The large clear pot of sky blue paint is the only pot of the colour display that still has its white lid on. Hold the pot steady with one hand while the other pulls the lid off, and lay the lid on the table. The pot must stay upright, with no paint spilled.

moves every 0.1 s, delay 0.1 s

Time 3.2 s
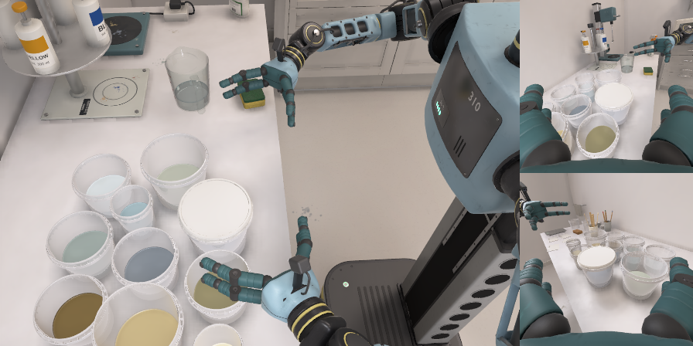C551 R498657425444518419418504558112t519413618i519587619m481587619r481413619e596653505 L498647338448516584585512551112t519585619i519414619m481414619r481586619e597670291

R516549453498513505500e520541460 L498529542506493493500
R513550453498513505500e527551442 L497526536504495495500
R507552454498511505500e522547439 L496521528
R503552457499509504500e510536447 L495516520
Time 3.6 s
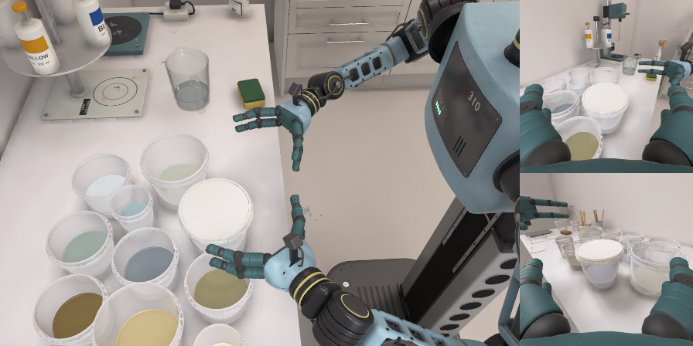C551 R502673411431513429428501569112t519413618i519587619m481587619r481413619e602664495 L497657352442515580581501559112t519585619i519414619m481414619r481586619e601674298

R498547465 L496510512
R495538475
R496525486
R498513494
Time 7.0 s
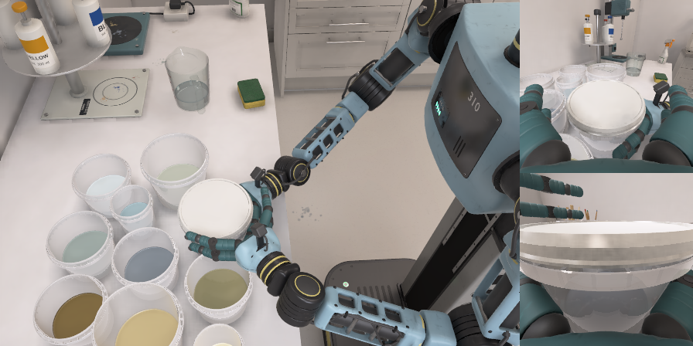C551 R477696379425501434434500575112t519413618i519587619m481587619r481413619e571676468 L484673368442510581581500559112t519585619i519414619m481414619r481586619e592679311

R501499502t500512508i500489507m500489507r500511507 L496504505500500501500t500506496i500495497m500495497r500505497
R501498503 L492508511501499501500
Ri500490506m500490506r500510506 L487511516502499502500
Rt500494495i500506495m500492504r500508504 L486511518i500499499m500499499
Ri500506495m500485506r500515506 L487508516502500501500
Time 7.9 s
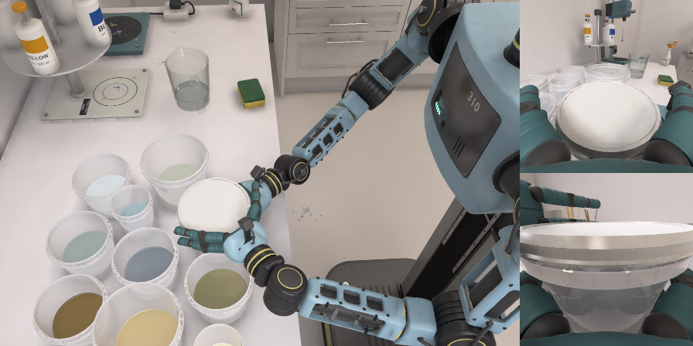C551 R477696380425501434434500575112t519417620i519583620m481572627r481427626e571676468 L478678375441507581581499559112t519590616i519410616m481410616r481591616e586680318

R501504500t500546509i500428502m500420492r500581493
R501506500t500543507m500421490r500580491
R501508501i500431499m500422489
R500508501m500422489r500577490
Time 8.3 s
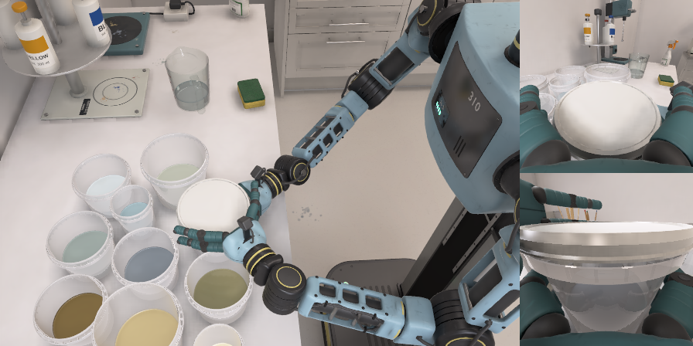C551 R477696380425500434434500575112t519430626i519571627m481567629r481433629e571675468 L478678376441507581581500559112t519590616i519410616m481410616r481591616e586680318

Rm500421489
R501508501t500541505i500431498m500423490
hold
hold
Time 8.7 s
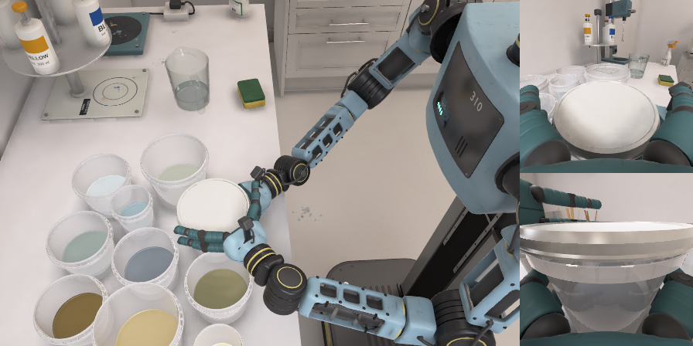C551 R477696379425500434434500575112t519431626i519571627m481567629r481434629e570675468 L478677375441507581581500559112t519590616i519410616m481410616r481591616e586680318

hold
hold
L498501500
L497501500
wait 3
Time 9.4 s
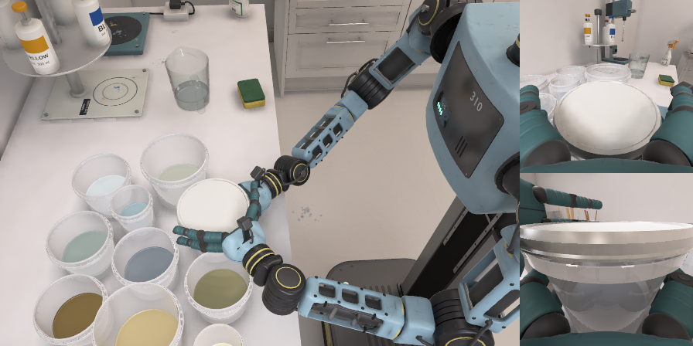C551 R477696379425500434434500575112t519431626i519571627m481567629r481434629e570675468 L477678375441507581581500559112t519590616i519410616m481410616r481591616e585680318

L498501502
L497501503
L497501503
hold
hold
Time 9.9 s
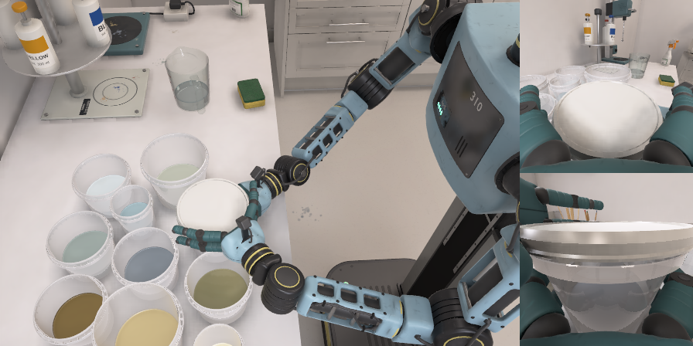C551 R477696379425500434434500575112t519431627i519571627m481567629r481434629e570675468 L477678376441507581581500559112t519590616i519410616m481410616r481591615e585680318

L499501502r500499501
L500501502
Lr500498501
hold
L499501501
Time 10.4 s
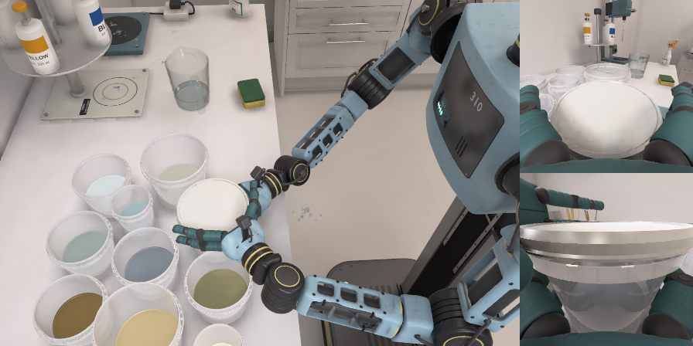C551 R477696379425500434434500575112t519431626i519571627m481567629r481434629e570675468 L477678376441507581581500559112t519590616i519410616m481410616r481591616e585680319

hold
Lr500501499
hold
Lt500500501i500501501m500501501r500501500
Lt500494505i500506505m500506505r500495504
Lt500484511i500515511m500515511r500486510
Lt500479513i500521513m500521513r500479513
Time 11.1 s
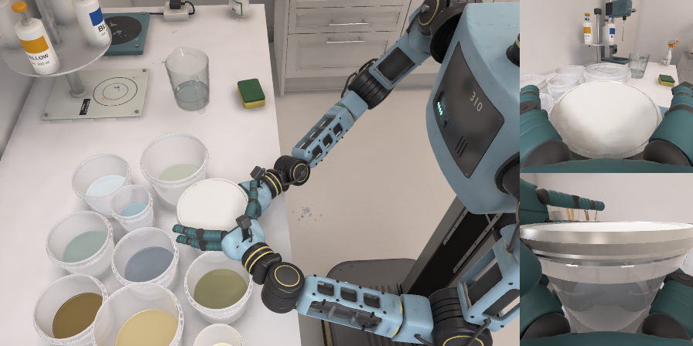C551 R477696379425500434434500575112t519431627i519571627m481567629r481434629e570675468 L477678377441507581581500559112t519589617i519411617m481411617r481590617e585680319

Lt500482510i500519511m500520512r500478513
hold
Lm500520511r500477513
Lm500524512r500473514
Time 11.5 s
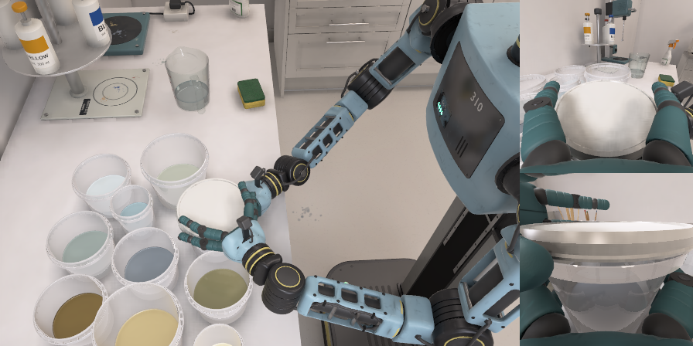C551 R477696379425500434434500575112t519431627i519571627m481567629r481434629e570675468 L477678376441507581581500559112t519568631i519431630m481416621r481586620e585680318

Lm500528513r500469515
Lm500531514r500465516
Lm500535514r500461516
Lm500538515r500457517
Lm500542515r500453517
Lm500545515r500449517
Lm500548515r500445516
Lm500552515r500441516
Lm500555514r500438515
Lm500559514r500437515
Lm500561513r500437514
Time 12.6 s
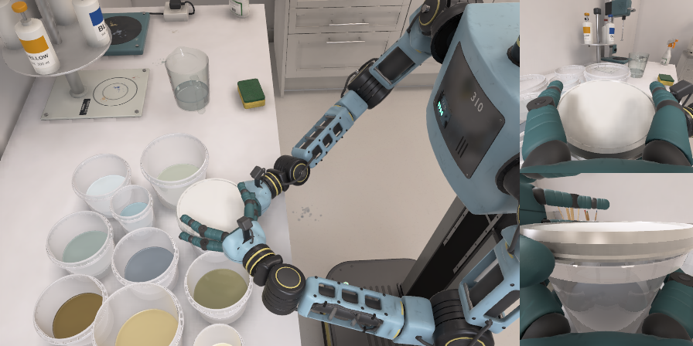C551 R477696379425500434434500575112t519431626i519571627m481567629r481434629e570675468 L478678376442507581581500559112t519567631i519433631m481418623r481584622e585680318

L497501503500499500500r500437514
L497501504m500560512
L497500504
L497497504
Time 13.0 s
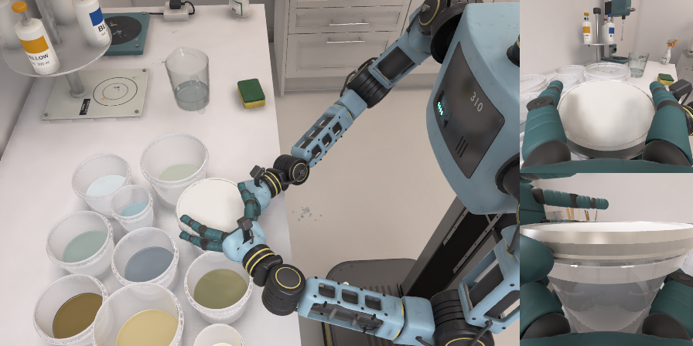C551 R477696380425500434434500575112t519431627i519571627m481567629r481434629e569675469 L478678376442507581581500558112t519567631i519433631m481420624r481582622e585679318

L497495503
L498493503
R503508499 L498491502
L499490502
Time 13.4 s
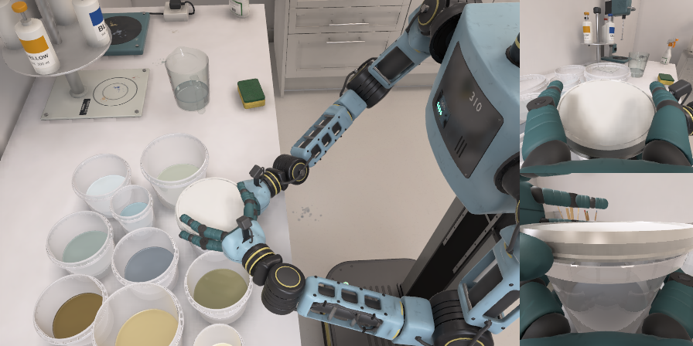C551 R477696380425500434434500575112t519431627i519571627m481567629r481434629e569675469 L478678376442508581581500558112t519567631i519433631m481421624r481582623e585679318

L499488502
L500489502
L498492503
L499492502
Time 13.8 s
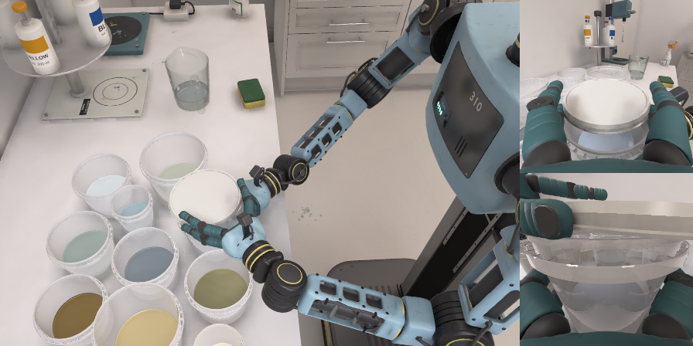C551 R477696380425500434434500575112t519431627i519571627m481567629r481434629e569675468 L478675376441507580581500559112t519567631i519433631m481439633r481560633e585679317

L500487500m500513500r500488500
L500483499m500496500r500504500
L500480500m500471499r500529499
L500479500m500462496r500538496
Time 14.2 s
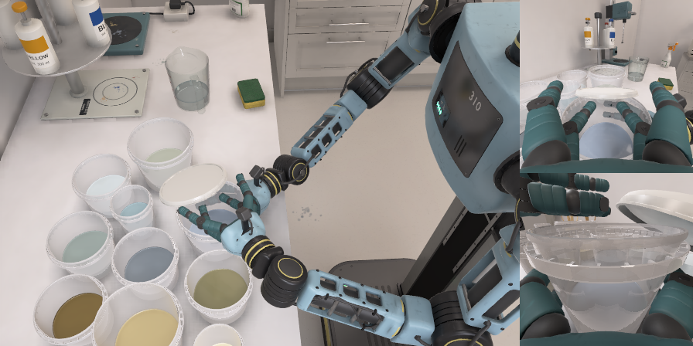C551 R477696380425500434434500575112t519431627i519571627m481567629r481434629e570675468 L477671376441507580581500559112t519567631i519433631m481475637r481525637e584679317

L501480500m500466494r500534494
L501483499
L501488499m500490496
hold
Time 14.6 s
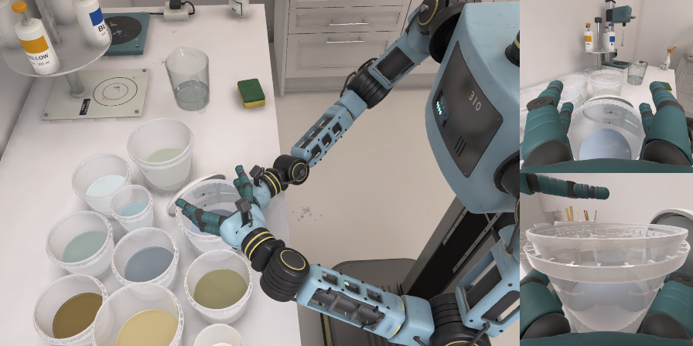C551 R477696380425500434434500575112t519431627i519571627m481567629r481434629e570675468 L477665376441507580580500559112t519567631i519433631m481439633r481562633e583678315

Lr500502499
Lm500499500
Lr500501500
hold
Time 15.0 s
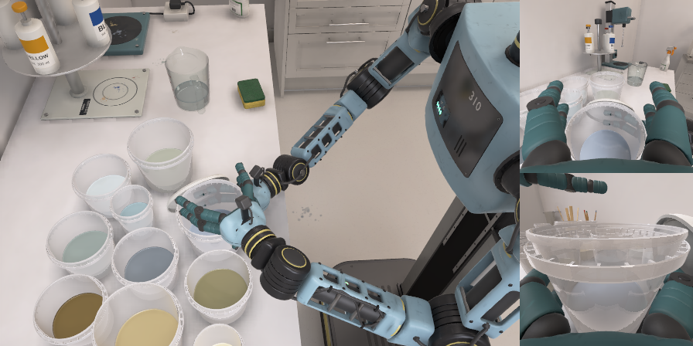C551 R477696380425500434434500575112t519431627i519571627m481567629r481434629e570675468 L477663376441507580580500559112t519567631i519433631m481434631r481565631e582678315

hold
hold
hold
L501499499
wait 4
Lt500504498i500496498m500495498r500505498
Lt500514493i500486493m500486493r500514493
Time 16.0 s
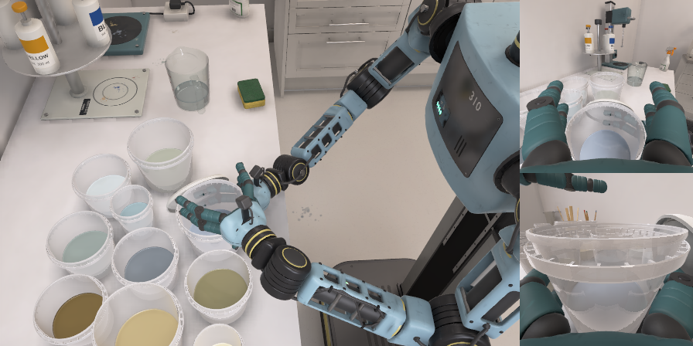C551 R477696380425500434434500575112t519431627i519571627m481567629r481434629e570675468 L477663376441507580580500559112t519567631i519433631m481434631r481566631e582678315

Lt500523486i500477486m500477486r500523486
Lt500523484i500476484m500476484r500524484
Li500483487m500483487r500517487
Lr500509492
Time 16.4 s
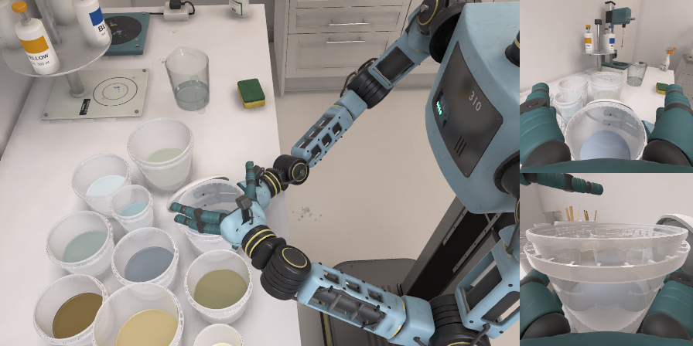C551 R477696380425500434434500575112t519431627i519571627m481567629r481434629e570675468 L477663376441507580580500559112t519587619i519414621m481415621r481585621e582678315

Lm500496496
Lt500501499
Lt500495504i500505503m500505503r500495503
L499498502497500499500
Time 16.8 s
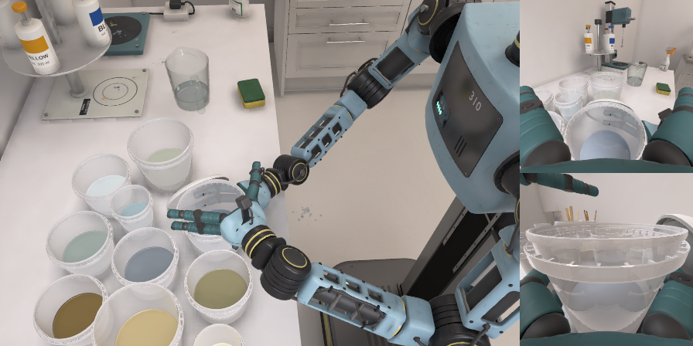C551 R477696380425500434434500575112t519431627i519571627m481567629r481434629e570675468 L477663376441507580580500559112t519594613i519406613m481406613r481594613e582678315

L498495504493499497500t500495504
L496491508488498495500t500499500i500499499m500499499r500501499
L494489512484497494500t500492505i500510507m500510507r500490507
L494489515481496493500t500500499i500501501m500501501r500499501
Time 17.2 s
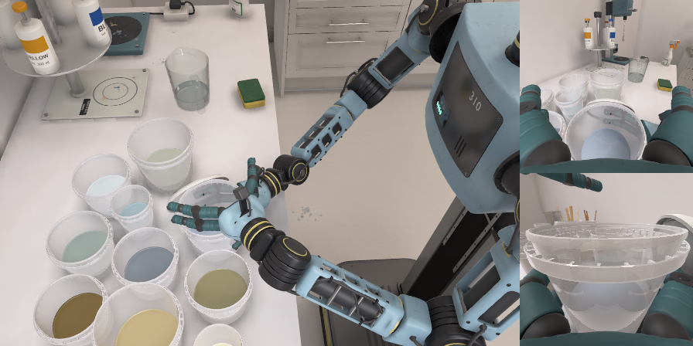C551 R477696380425500434434500575112t519431627i519571627m481567629r481434629e570675468 L477662378440516579580502560112t519589617i519411617m481411617r481589617e580677314

L494490517480495492500t500500499
L495492518479494491500t500503498i500497498r500503498
L497493519479494491500
L498496520479495491500m500499499r500501499
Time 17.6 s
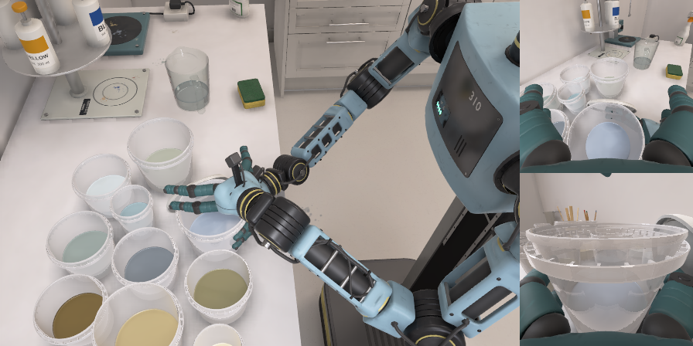C551 R477696380425500434434500575112t519431627i519571627m481567629r481434629e570675468 L475659383439538570577509563112t519586619i519413619m481413619r481587619e571674315

L499498520479495491500
L499500520479495491500
L500502520478495492500
L500504520478495492500
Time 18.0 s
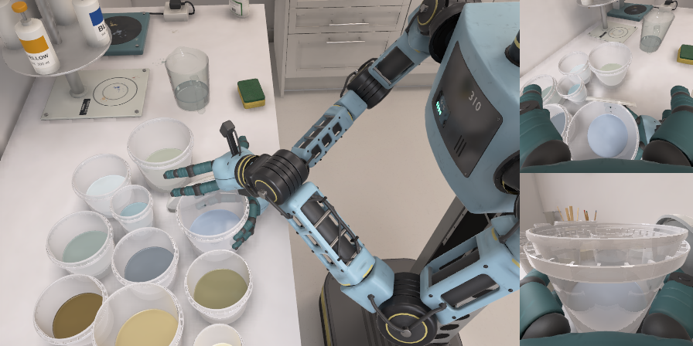C551 R477696380425500434434500575112t519431627i519571627m481567629r481434629e570675468 L474659390440558555575516565112t519587618i519412618m481412618r481588618e561669320

L500505520479495492500
L501507519479495491500
L501508519479495491500
L501510518479496491500
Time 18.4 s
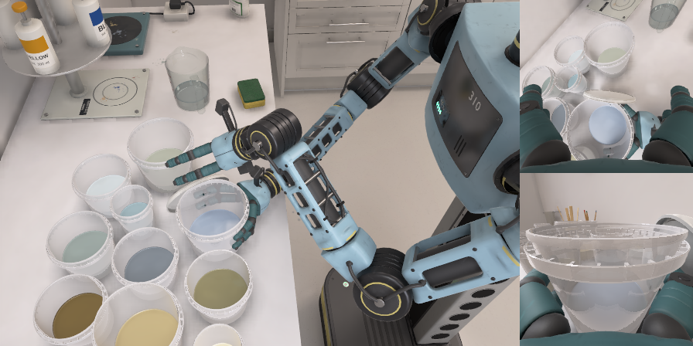C551 R477696380425500434434500575112t519431627i519571627m481567629r481434629e570675468 L474662396444575535573525564112t519587618i519412618m481412618r481588618e552662328

L500511517479496491500
L500513516479496491500
L499514515479495491500
L498516513479495492500
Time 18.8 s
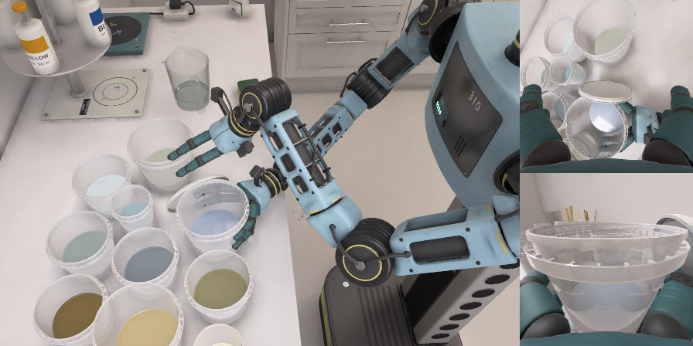C551 R477696380425500434434500575112t519431627i519571627m481567629r481434629e570675468 L474666401451586514573532561112t519587618i519412618m481412618r481588618e545654338

L498516510479495492500
L498516508481496493500e492468530
L497515505484497494500e493470526
L496515501489498496500e494477517
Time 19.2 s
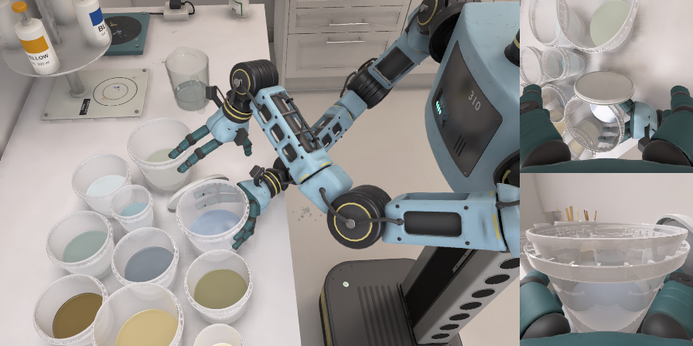C551 R477696380425500434434500575112t519431627i519571627m481567629r481434629e570675468 L473671404458590491573539557112t519587618i519412618m481412618r481588618e542645350

L495515499
L496511498498499499500
hold
hold
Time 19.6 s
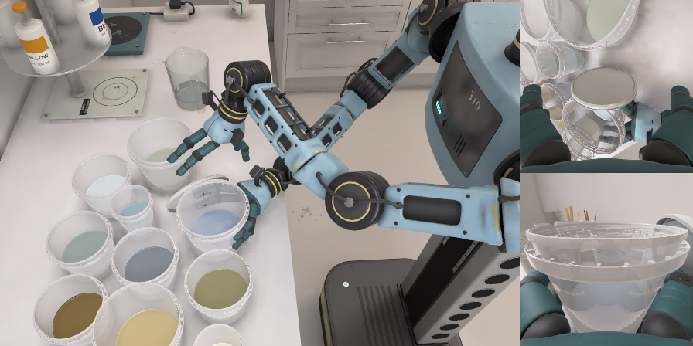C551 R477696380425500434434500575112t519431627i519571627m481567629r481434629e570675468 L472675404461591483573541555112t519587618i519412618m481412618r481588618e541639354

L500501499
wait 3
L496507497
L492514495501500500500
L488520494502500501500
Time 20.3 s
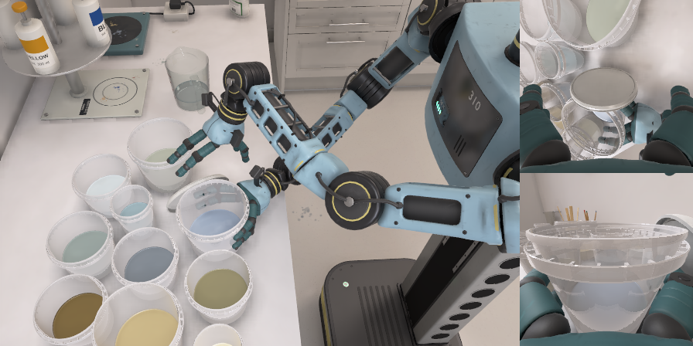C551 R477696380425500434434500575112t519431627i519571627m481567629r481434629e570675468 L472676404461591484573541555112t519587618i519412618m481412618r481588618e541639354

L487523494
L487524494502499501500
L487523495502499501500
L489521495
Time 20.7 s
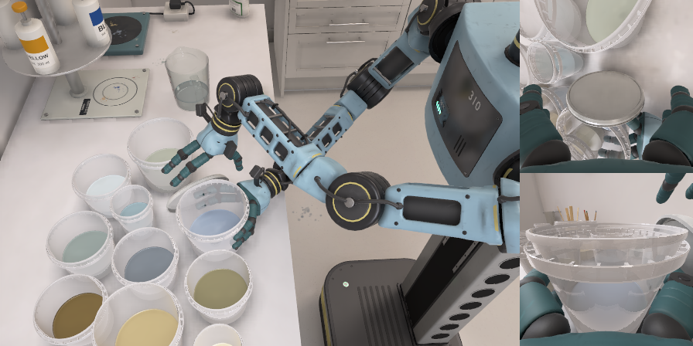C551 R477696380425500434434500575112t519431627i519571627m481567629r481434629e570675468 L468683402461591485572541556112t519587618i519412618m481412618r481588618e541640355

L490519496
L492515497501500501500
L494511498
L497506498501500501500
